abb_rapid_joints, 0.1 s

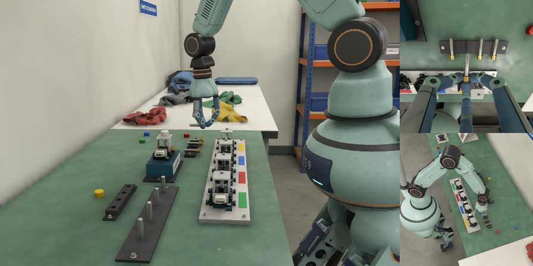R joints 42 29 115 7 33 86, 294 -297 91, -6 2 -100, -70 -71 3, 7, tips 0 -15 146, 12 8 146, -5 3 143. Torso joints 278. Base. Camera 471 773 364, -14 -95 -27, -99 15 -2
MoveAbsJ [42.4,29.5,115.5,6.9,32.6,86.3], vmax, fine, tool0;
g_MoveTo 7.5;
Set_thumb [0.0,-15.3,145.8];
Set_index [11.8,7.8,146.2];
Set_middle [-5.0,2.9,142.9];
Set_torso [278.0];
Set_base [0.0,0.0,0.0];

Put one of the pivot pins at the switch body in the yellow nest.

MoveAbsJ [46.0,23.1,122.6,8.7,31.8,81.7], vmax, fine, tool0;
g_MoveTo 0.4;
Set_thumb [0.0,-5.8,141.3];
Set_index [3.3,-3.7,139.7];
Set_middle [-1.0,0.4,140.4];
Set_base [0.0,-0.2,0.0];
